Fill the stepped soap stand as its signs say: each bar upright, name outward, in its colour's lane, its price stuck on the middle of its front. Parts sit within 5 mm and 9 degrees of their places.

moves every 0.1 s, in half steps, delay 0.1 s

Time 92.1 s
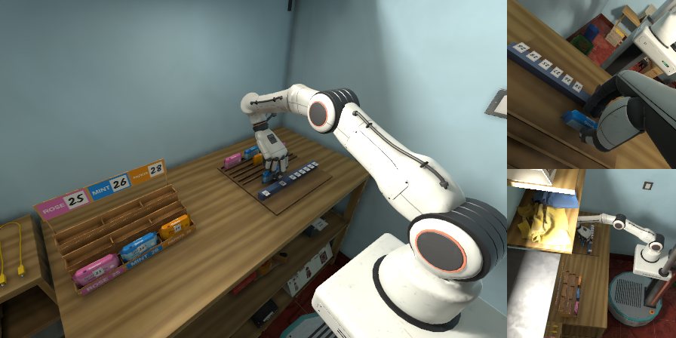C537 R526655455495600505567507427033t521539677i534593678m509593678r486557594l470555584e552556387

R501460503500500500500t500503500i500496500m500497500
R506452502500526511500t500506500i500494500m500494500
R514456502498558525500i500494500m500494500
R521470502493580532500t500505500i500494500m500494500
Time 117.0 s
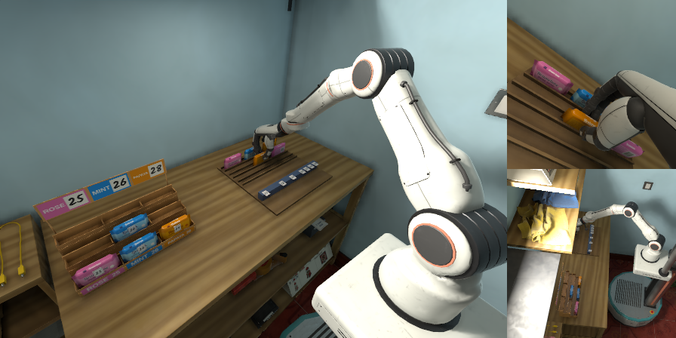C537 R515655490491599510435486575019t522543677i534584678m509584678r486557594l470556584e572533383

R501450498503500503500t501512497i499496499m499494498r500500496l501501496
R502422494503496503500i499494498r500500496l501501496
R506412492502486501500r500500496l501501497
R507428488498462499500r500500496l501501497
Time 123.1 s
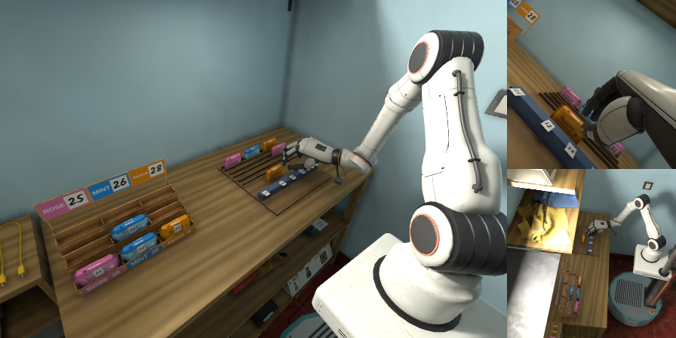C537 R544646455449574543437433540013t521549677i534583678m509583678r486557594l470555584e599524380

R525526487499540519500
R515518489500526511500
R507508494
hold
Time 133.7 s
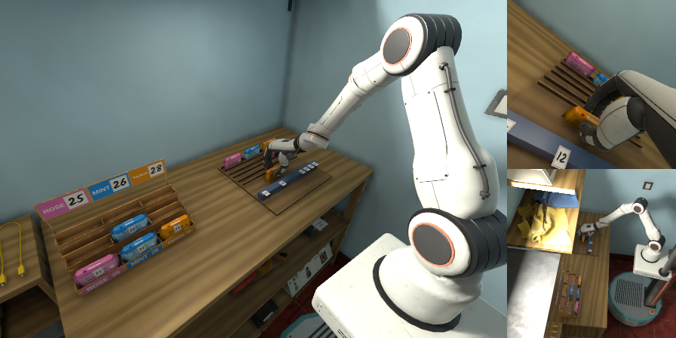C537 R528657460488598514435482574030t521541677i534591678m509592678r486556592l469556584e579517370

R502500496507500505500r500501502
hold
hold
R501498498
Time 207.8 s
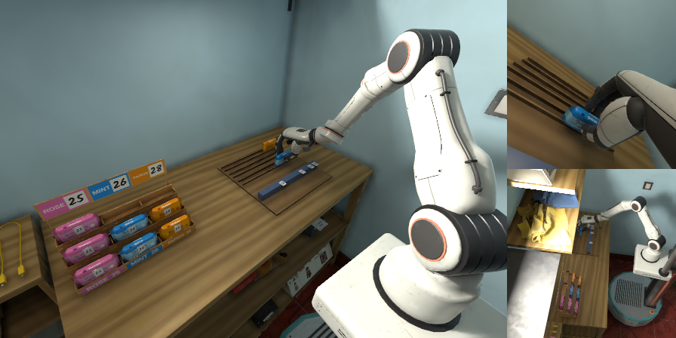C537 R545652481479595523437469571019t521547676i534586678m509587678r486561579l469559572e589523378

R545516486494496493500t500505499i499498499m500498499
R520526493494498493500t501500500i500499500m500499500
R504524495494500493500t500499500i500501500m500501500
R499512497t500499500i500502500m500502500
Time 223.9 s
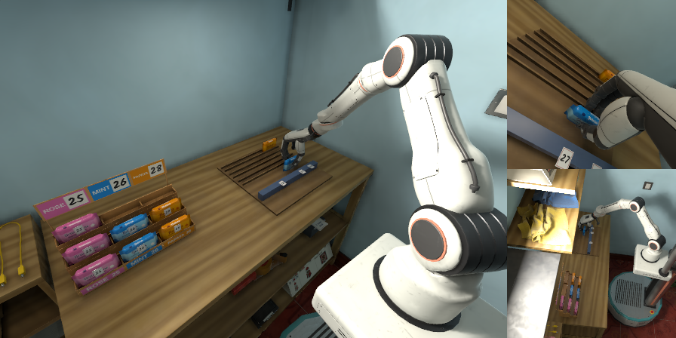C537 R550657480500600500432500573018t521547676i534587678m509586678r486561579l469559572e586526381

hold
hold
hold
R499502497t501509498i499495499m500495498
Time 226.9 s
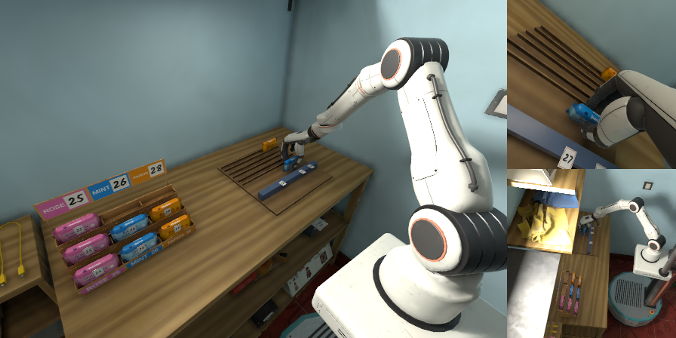C537 R550661480500600500432500573017t521547677i534586678m509585678r486557586l470557578e586527382

hold
Rr500501496l500501497
hold
Rr499501497l500501497
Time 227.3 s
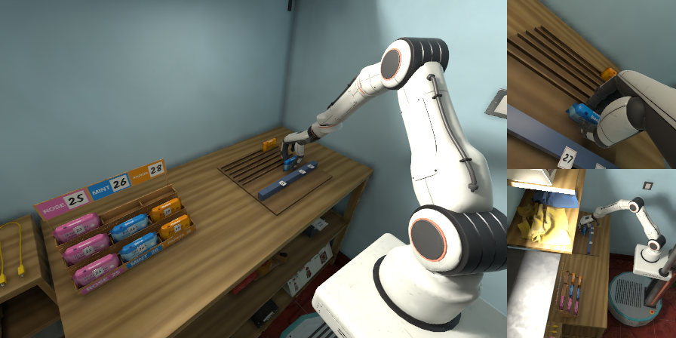C537 R550661480500600500432500573017t521547677i534586678m509585678r486559582l470558574e586527382

hold
Rr499502498
hold
R501496498
R501484498
R500470496
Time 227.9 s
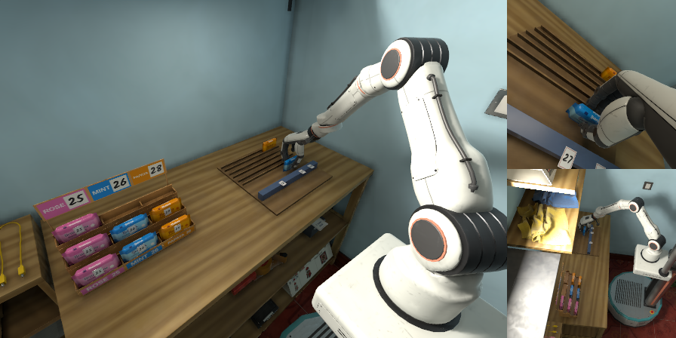C537 R550660480500600500432500573017t521547677i534586678m509585678r485560580l469559572e586527382

R499456487501500503500
R494452474505500504500
R489462450508500508500
R483474428507500509500
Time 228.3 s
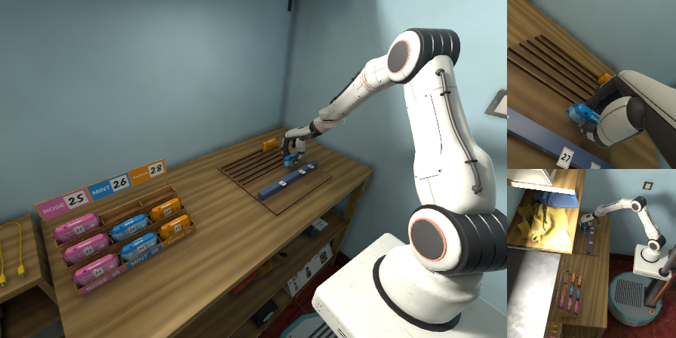C537 R549651475497600504432495573017t521547677i534586678m509585678r485560580l469559572e587519375

R482488419507500509500
R482498423506500507500
R486504440504500506500
R488504460503500503500
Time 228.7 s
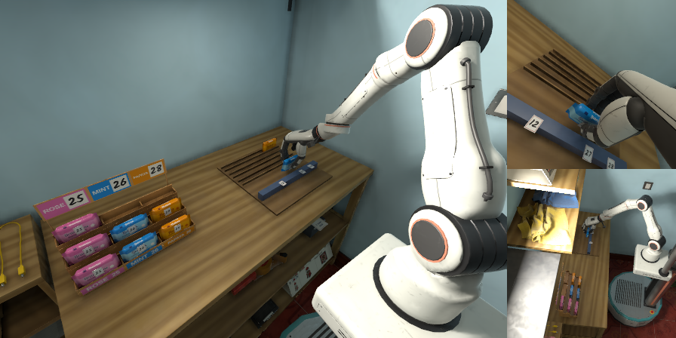C537 R545649461492599509433488573017t521547677i534586678m509585678r485560580l469559572e587512366

R494504478
R498504490500498500500
R502504496
R502506496
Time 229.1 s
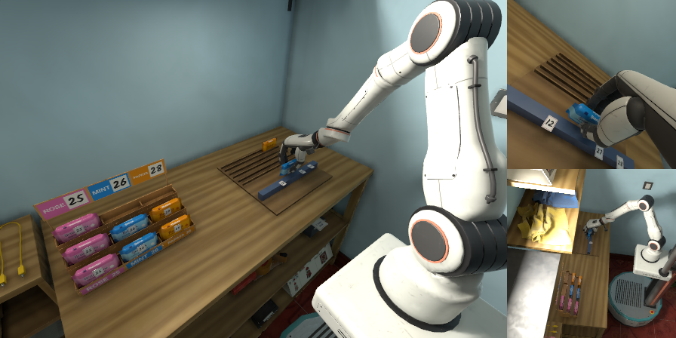C537 R544650458491599511433486573017t521547677i534586678m509585678r485560580l469559572e586511365

R501504498
hold
hold
hold
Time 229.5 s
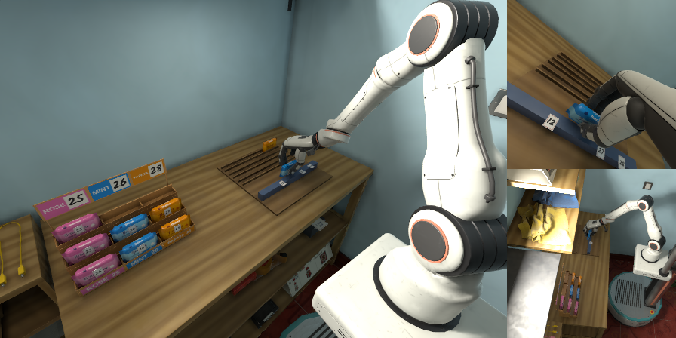C537 R544651458491599510433487573017t521547677i534586678m509585678r485560580l469559572e586512366

R503498497
hold
R503500497
R502500496
R502502496
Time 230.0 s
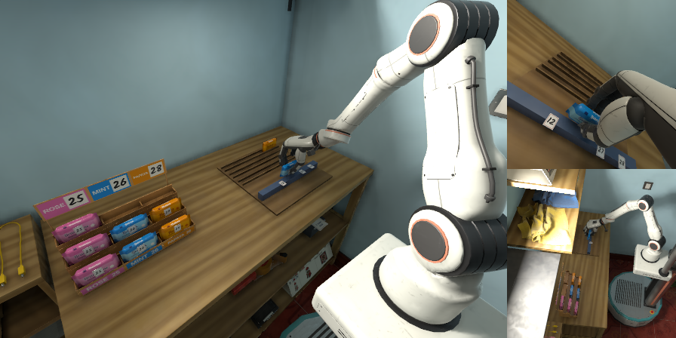C537 R544652457491599510433487573017t521547677i534586678m509585678r485560580l469559572e586512366

hold
R501500498
R501500498
hold
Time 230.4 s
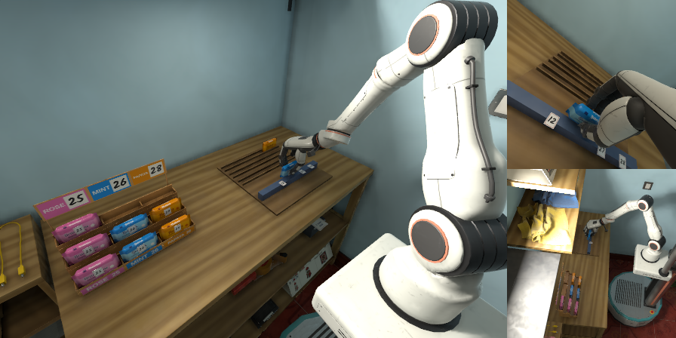C537 R544652457491599510433487573017t521547677i534586678m509585678r485560580l469559572e586512366

hold
R501502498
hold
hold
hold
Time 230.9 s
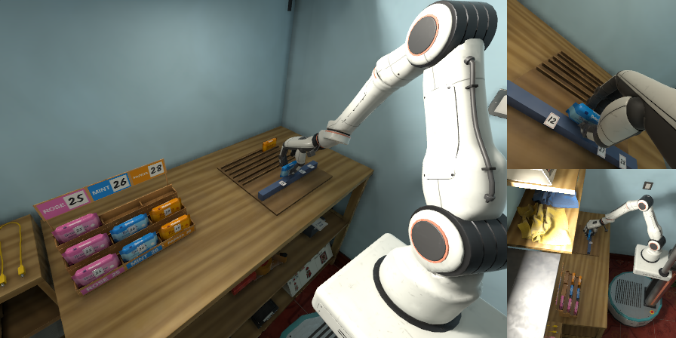C537 R544652457491599510433487573017t521547677i534586678m509585678r485560580l469559572e586512366

hold
R500502500
hold
R498502499
hold
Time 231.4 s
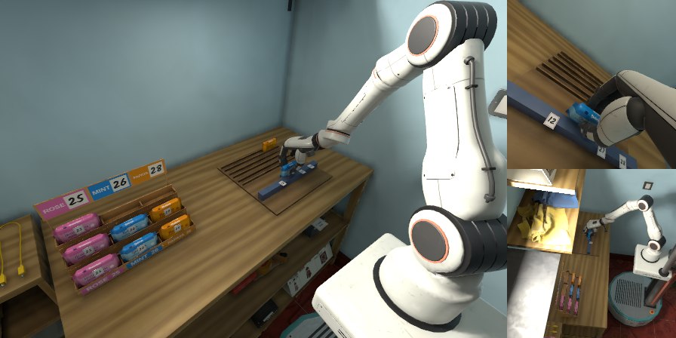C537 R544652457491599510433487573017t521547677i534586678m509585678r485560580l469559572e586512366

R497500501
hold
hold
hold
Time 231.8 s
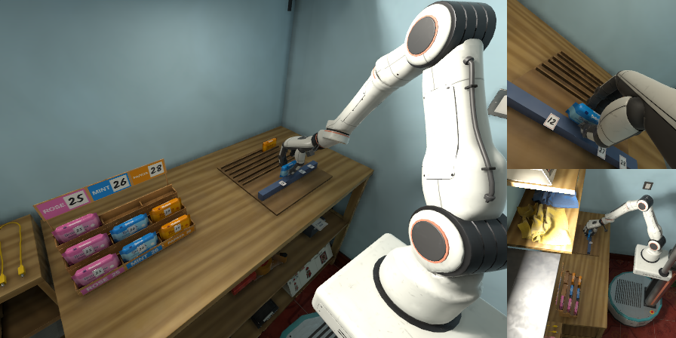C537 R544652458491599510433487573017t521547677i534586678m509585678r485560580l469559572e586512366

hold
R499500502
hold
R497500501
hold
R497500501
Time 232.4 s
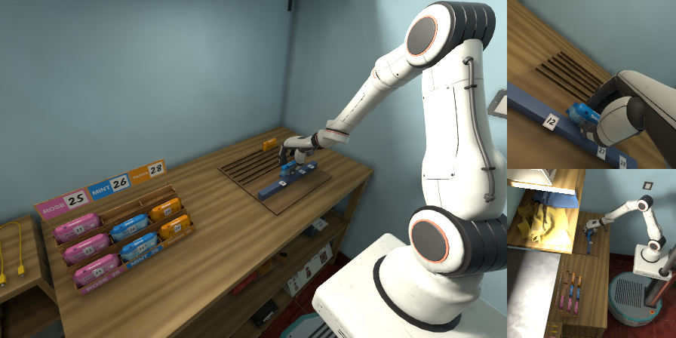C537 R544652458491599510433487573017t521547677i534586678m509585678r485560580l469559572e586512366

hold
hold
R500500500
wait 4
R497500501
hold
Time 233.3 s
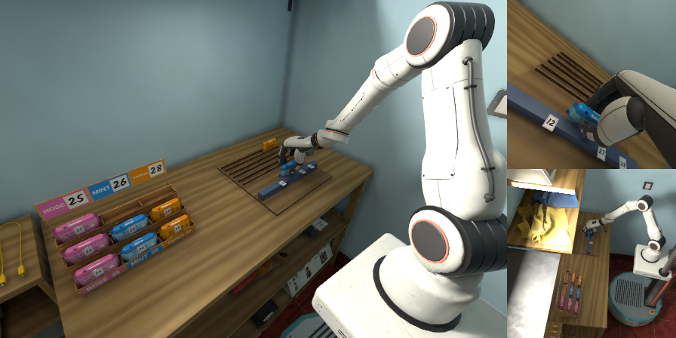C537 R543652458491599510433487573017t521547677i534586678m509585678r485560580l469559572e586513367

hold
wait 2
R499500502
hold
hold
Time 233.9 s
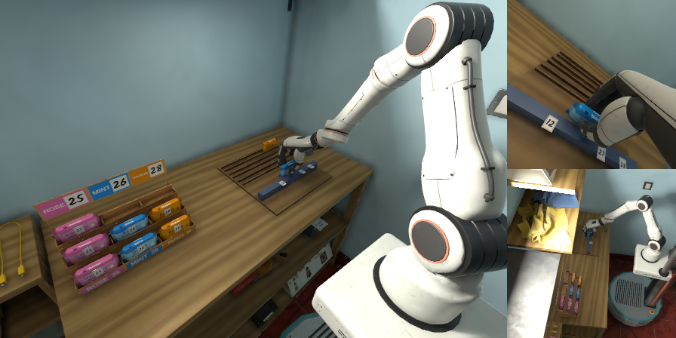C537 R543652459491599510433487573017t521547677i534586678m509585678r485560580l469559572e586513367

R498500499
hold
hold
hold
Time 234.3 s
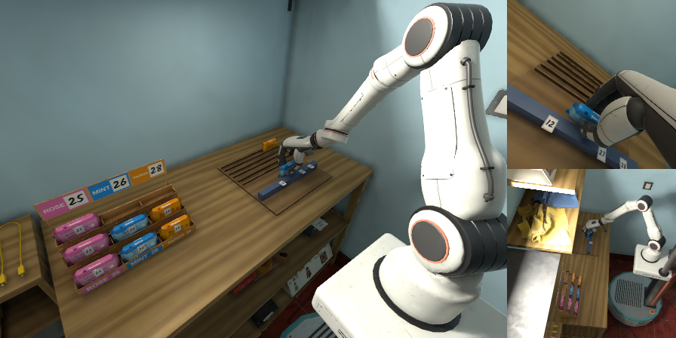C537 R543653459491599510433487573017t521547677i534586678m509585678r485560580l469559572e585513367

R501490498
R500482496
R493480491
R484482480
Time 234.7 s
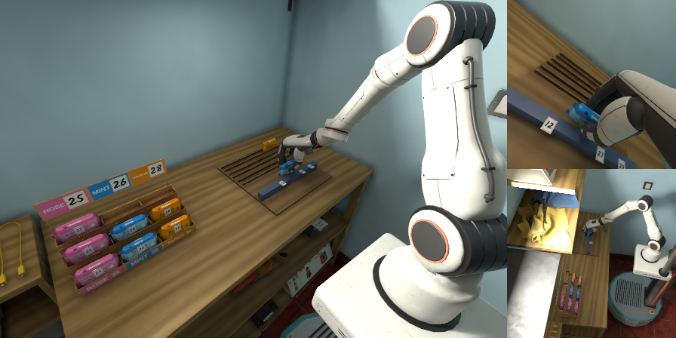C537 R542650458491599510433487573017t521547677i534586678m509585678r485560580l469559572e586511365

R465488455
R447490426
R438496405500500500500
R438498400
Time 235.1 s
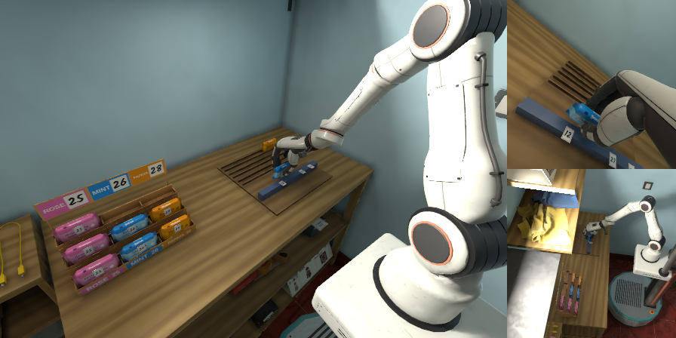C537 R532648444491599511433486573017t521547677i534586678m509585678r485560580l469559572e582507357

R448502411
R460506429
R478506458
R492506482499500502500
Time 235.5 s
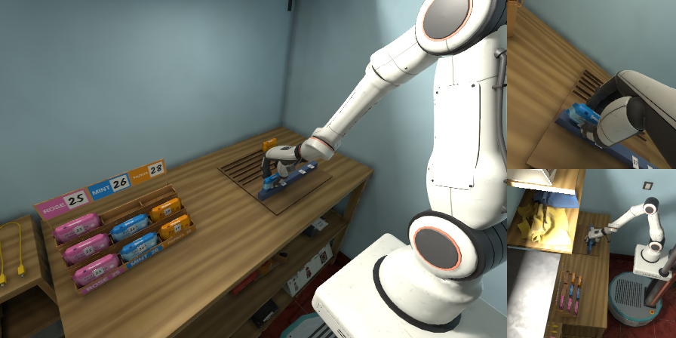C537 R523649429492599511433486573017t521547677i534586678m509585678r485560580l469559572e578504350

R498508495
R499510497
hold
hold
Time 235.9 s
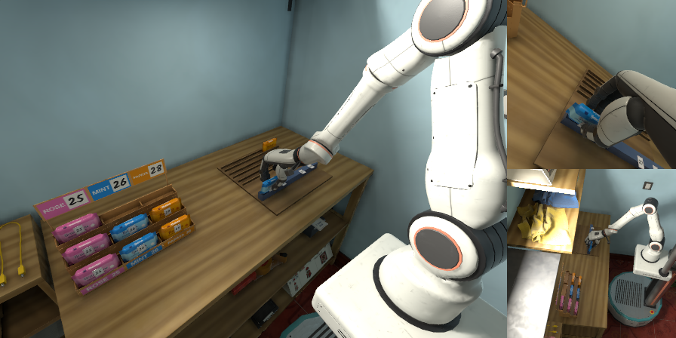C537 R523651429491599510433486573017t521547677i534586678m509585678r485560580l469559572e578504351

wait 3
R503500499
R503502499
R501504498
hold
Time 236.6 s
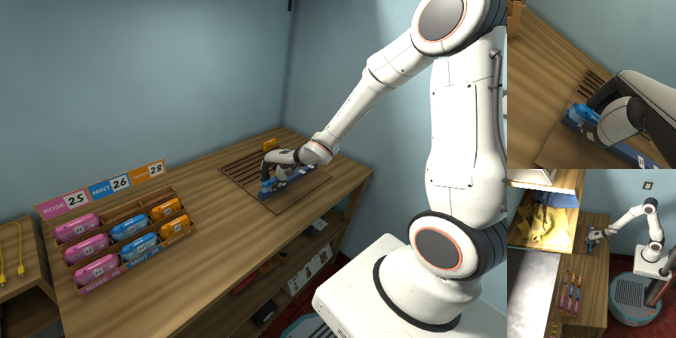C537 R523652429491599510433486573017t521547677i534586678m509585678r485560580l469559572e577505351

R500500500
R500500500
hold
R503500499
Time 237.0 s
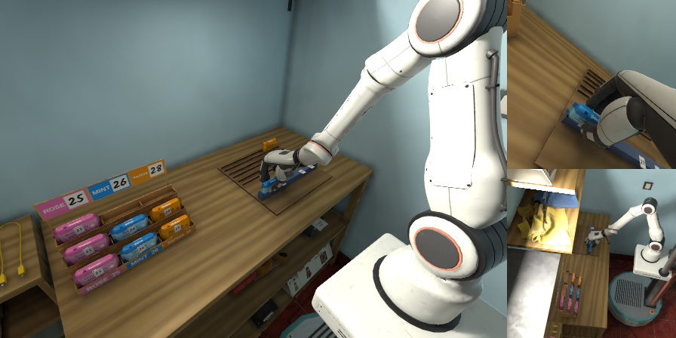C537 R522652429491599510433486573017t521547677i534586678m509585678r485560580l469559572e577505352

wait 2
R501500498t501515495i498492497m500492496r500501499
R500500500
R499500502
R499500502
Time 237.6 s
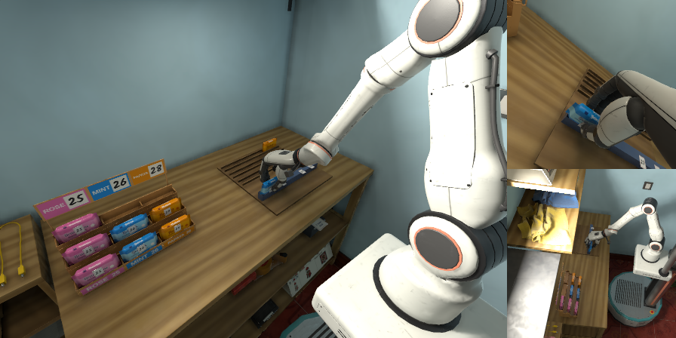C537 R522652429491599510433486573017t521547676i533586678m509585678r486561579l469559572e577505352

R499500502
R499500502
hold
R501500498
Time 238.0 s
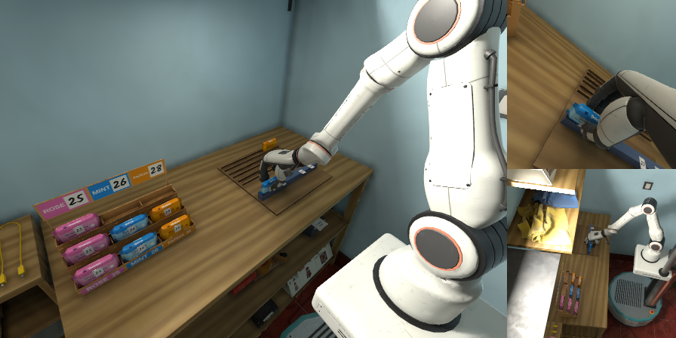C537 R522652430491599510433486573017t521547676i533586678m509585678r486561579l469559572e577505352

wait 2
R500500500
hold
R500500500
R499500502
hold
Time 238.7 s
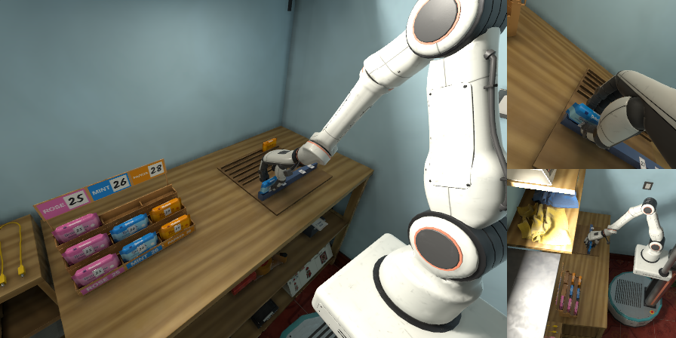C537 R522652430491599510433486573017t521547676i533586678m509585678r486561579l469559572e577505352

R500500500
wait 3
R499500502
hold
R497500501
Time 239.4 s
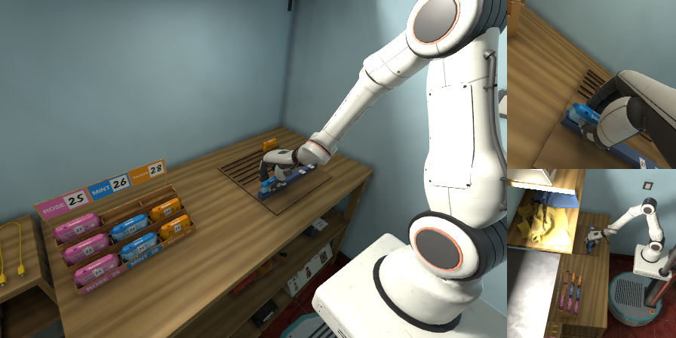C537 R522652430491599510433486573017t521547676i533586678m509585678r486561579l469559572e577506352

hold
R499500502
hold
hold
hold
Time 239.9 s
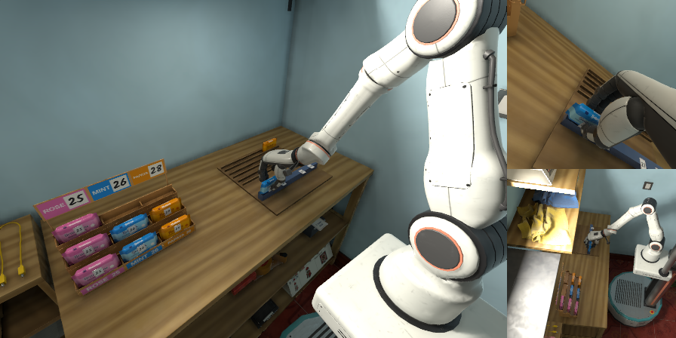C537 R522652430491599510433487573017t520547676i533585678m509585678r486561579l469559572e577506352

R498500504
hold
R498500504
hold
R498498504
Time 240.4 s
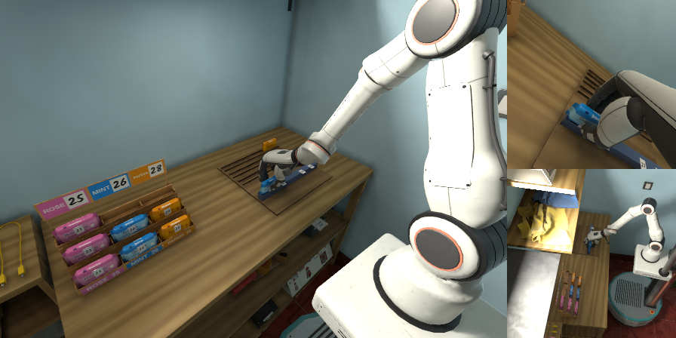C537 R521652430491599510433487573017t520547676i533585678m509585678r486561579l469559572e576506353

hold
hold
hold
R496500505
hold
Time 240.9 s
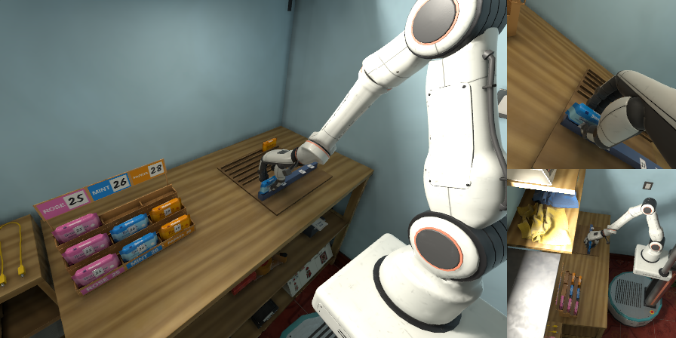C537 R521653430491599510433487573017t520547676i533585678m509585678r486561579l469559572e576506353

R498498506
R498498504
hold
hold
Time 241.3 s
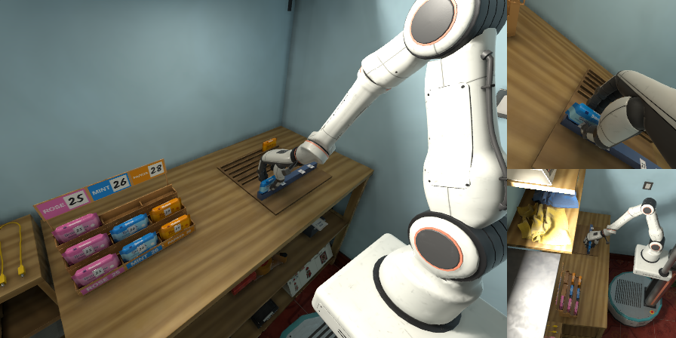C537 R521652431491599510433487573017t521547676i533585678m509585678r486561579l469559572e576506353

hold
R502494501
R503490497
R502484496
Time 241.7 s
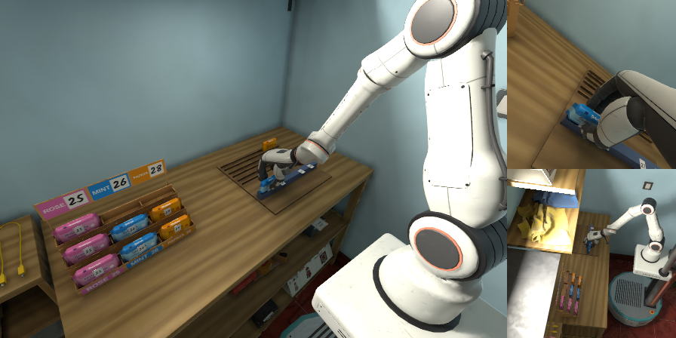C537 R521652431491599510433486573017t521547676i533585678m509585678r486561579l469559572e577505352

R492480494498500499500
R462476488497500497500
R426478484494498493500t503516496i499494499
R393488486493498491500
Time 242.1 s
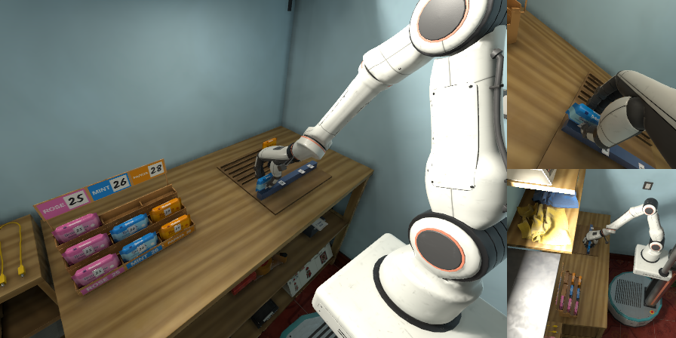C537 R510647428494600507432491573017t521547676i533586678m509585678r486561579l469559572e574504349

R373498492493498491500
R364506498494498493500
R365508507494500498500
R369516517496502500500
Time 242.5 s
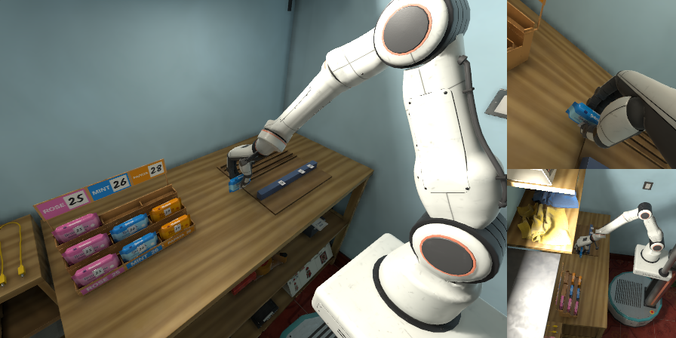C537 R481650428500600502432499574017t522547677i533586679m509585678r486561579l469559572e560511352

R379522525497502501500
R403532529
R432540528499500502500
R467538521t501515495i499492497
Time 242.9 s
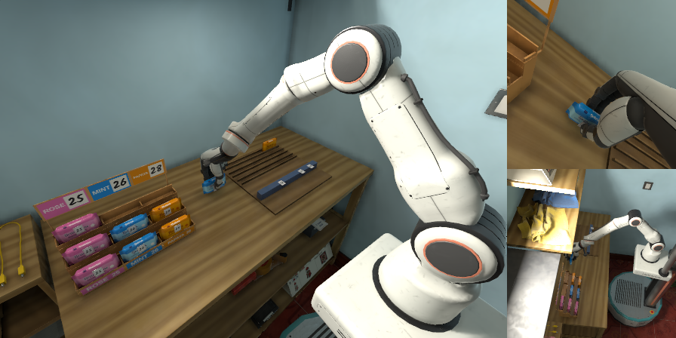C537 R461659432502600499433502574017t522547677i533586679m509585678r486561579l469559572e546524359

R491528511
R504514506
hold
hold
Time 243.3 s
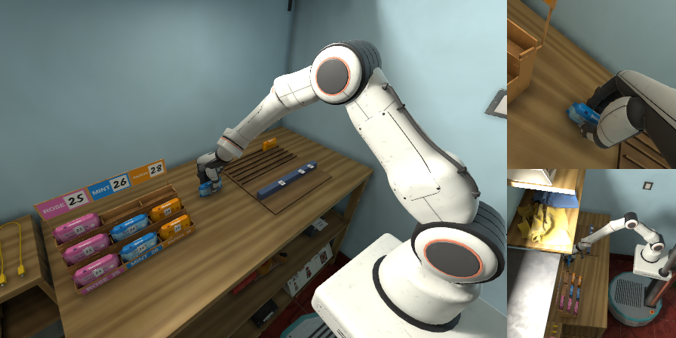C537 R461662433500600500433501574017t521547676i533586678m509585678r486561579l469559572e544527361

hold
hold
R503498499
hold
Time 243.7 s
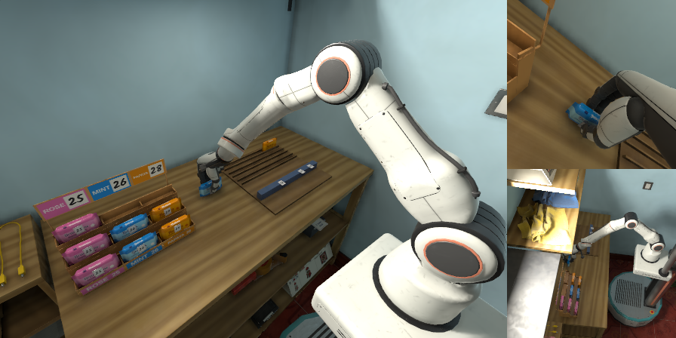C537 R461662434500600500433500574017t521547676i533586678m509585678r486561579l469559572e544527361

R503500499
hold
R503502499
hold
